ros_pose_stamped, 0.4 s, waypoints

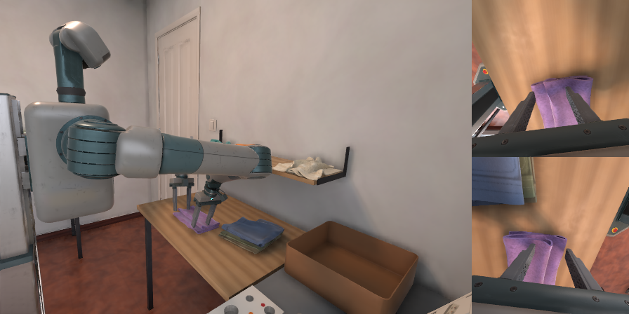R 531 88 41, -12 26 -96, -99 0 13, 68. L 539 299 40, -13 -26 -96, 99 0 -14, 69. Base. Camera -13 -791 564, 64 75 -19, 77 -64 4
right_pose: {position: {x: 0.5312, y: 0.0878, z: 0.0410}, orientation: {x: -0.692, y: 0.707, z: 0.138, w: 0.048}}
right_gripper: {position: 0.0682}
left_pose: {position: {x: 0.5390, y: 0.2989, z: 0.0399}, orientation: {x: 0.694, y: 0.705, z: -0.140, w: 0.043}}
left_gripper: {position: 0.0687}
base: {forward: 0.0000, left: 0.0000, turn_left: 0.000}

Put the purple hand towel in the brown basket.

right_pose: {position: {x: 0.5170, y: 0.0889, z: 0.0556}, orientation: {x: -0.697, y: 0.704, z: 0.108, w: 0.075}}
left_pose: {position: {x: 0.5229, y: 0.2990, z: 0.0516}, orientation: {x: 0.699, y: 0.702, z: -0.113, w: 0.073}}
